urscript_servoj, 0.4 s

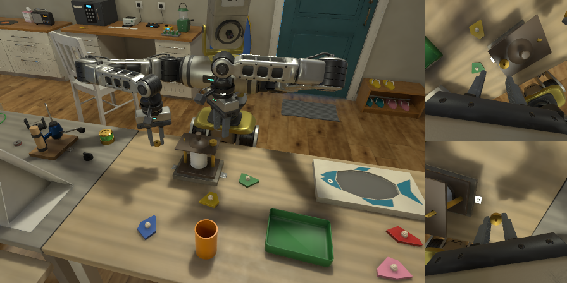R joints 103 50 -92 125 -79 92 -134, 344 -166 108, 0 0 -100, 48 -88 -1, 24. L joints 118 28 -92 111 -63 92 -145, 344 63 196, 0 0 -100, -75 -67 0, 43. Torso joints 356. Base. Camera 1050 196 659, -79 -18 -58, -23 97 1
servoj([1.7947, 0.8786, -1.6063, 2.1826, -1.3712, 1.5982, -2.3413]) # right
rq_move(198) # right
servoj([2.0574, 0.4917, -1.6029, 1.9378, -1.1008, 1.6059, -2.5356]) # left
rq_move(154) # left
set_torso([0.356])
set_base([0.000, 0.000, 0.0000])

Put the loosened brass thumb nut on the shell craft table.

servoj([1.6848, 1.0621, -1.6955, 2.2249, -1.5362, 1.5182, -2.0530]) # right
rq_move(255) # right
servoj([2.0356, 0.4139, -1.5811, 1.8938, -1.1149, 1.5950, -2.6001]) # left
set_base([0.000, 0.000, -0.0002])
